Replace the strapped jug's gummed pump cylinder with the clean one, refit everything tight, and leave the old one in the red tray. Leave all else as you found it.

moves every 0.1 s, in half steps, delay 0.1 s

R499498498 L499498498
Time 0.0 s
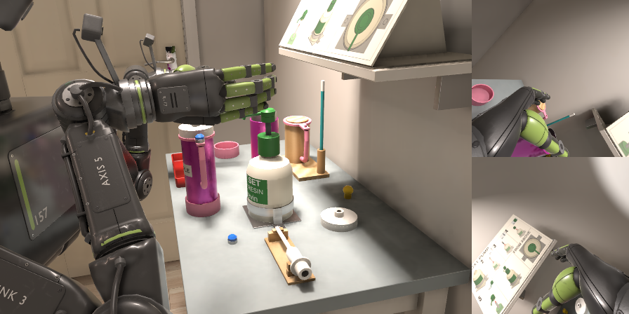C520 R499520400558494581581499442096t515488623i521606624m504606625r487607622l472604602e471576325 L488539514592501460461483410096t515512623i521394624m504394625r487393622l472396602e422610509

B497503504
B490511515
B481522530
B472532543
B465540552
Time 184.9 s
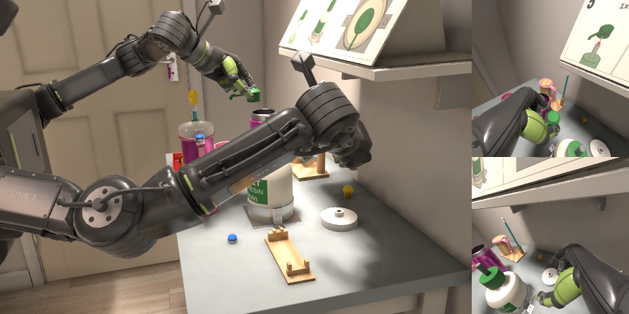C520 R537561419472567569593500538041t515509624i515586625m506544574r490540566l479539559e459559363 L507542468559578480469499405012t515472624i515434625m507455563r490458556l478459551e434524518

L521486438e501480418
L511500468e496482456
L503516490e497490486
L499520503e498496501
L498516505
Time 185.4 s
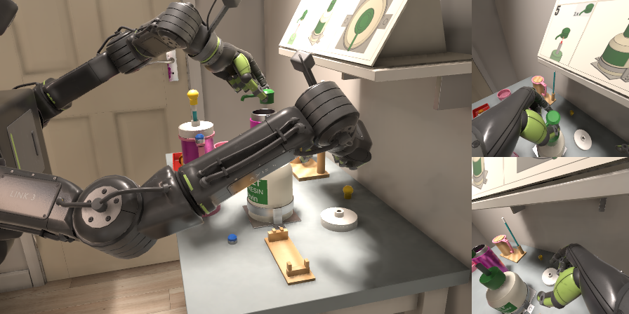C520 R537561419473567569593499538041t515509624i515586625m506544574r490540566l479539559e459559363 L512542453558579482470500404012t515472624i515434625m507455563r490458556l478459551e434519500

L498508501
hold
hold
L497498503
hold
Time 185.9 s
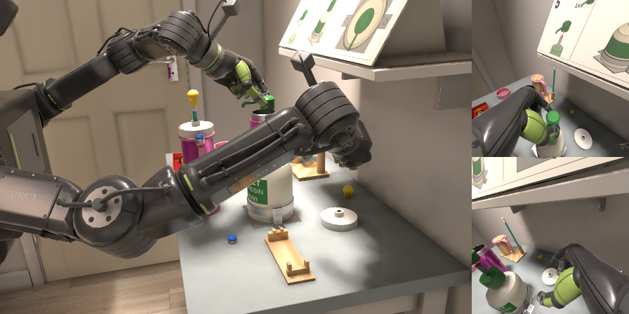C520 R537561419473567569593499538041t515509624i515586625m506544574r490540566l479539559e459559363 L513544453558579482470500405012t515472624i515434625m507455563r490458556l478459551e434519500

hold
hold
R496496501 L494496502
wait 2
L499498503
hold
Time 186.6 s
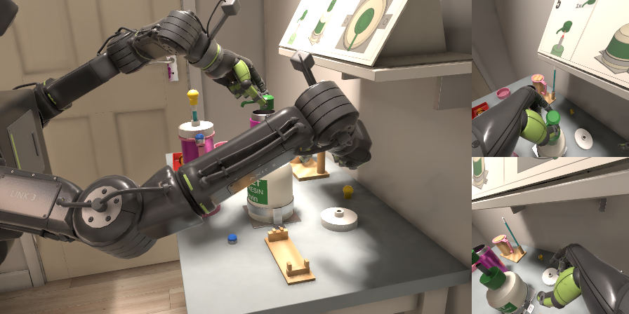C520 R537561419473567569593499538041t515509624i515586625m506544574r490540566l479539559e459559363 L512544453558579482470500405012t515472624i515434625m507455563r490458556l478459551e434519500

hold
L496502501
L496504501
L499510503
R497498503 L501512502503500501500
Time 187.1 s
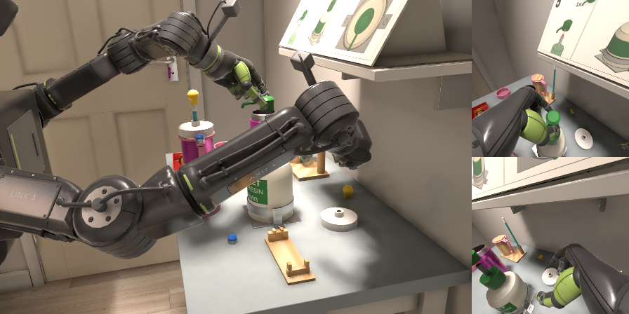C520 R537561419473567569593499538041t515509624i515586625m506544574r490540566l479539559e459559363 L512544453558579482470500405012t515472624i515434625m507455563r490458556l478459551e435519501

L501510502
L499504503
hold
hold
L496498501
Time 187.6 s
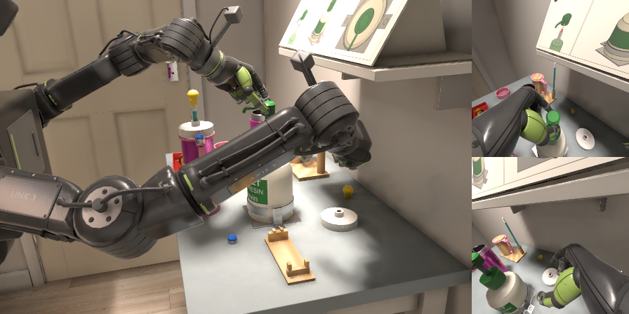C520 R537561419472567569593499538041t515509624i515586625m506544574r490540566l479539559e459559363 L513547453558580483470501405012t515472624i515434625m507455563r490458556l478459551e435521500

hold
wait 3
L496498501497500499500
hold
L496502501
L498504501
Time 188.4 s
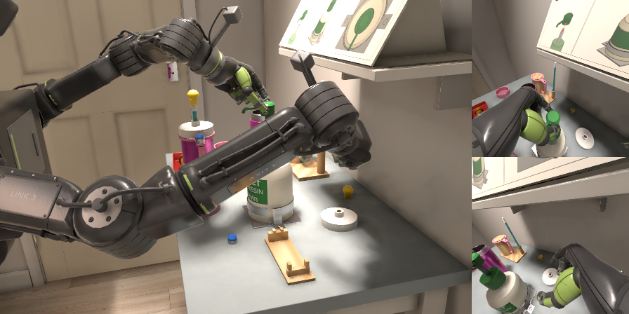C520 R537561419473567569593499538041t515509624i515586625m506544574r490540566l479539559e459559363 L513547453558579482470500405012t515472624i515434625m507455563r490458556l478459551e435521501

L498506501
hold
L496502501
hold
hold
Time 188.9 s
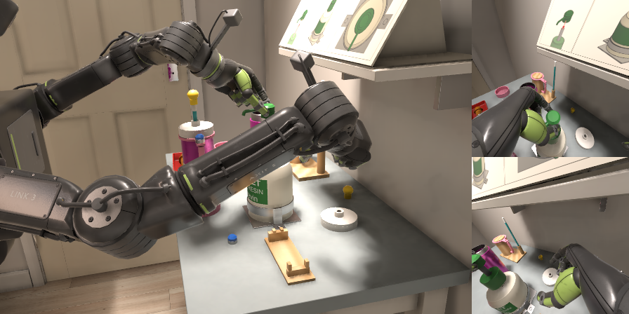C520 R537561419473567569593499538041t515509624i515586625m506544574r490540566l479539559e459559363 L513548453558579482470500405012t515472624i515434625m507455563r490458556l478459551e435521501

hold
L498504501
L498508501
L498516501
L498522501
L498524501
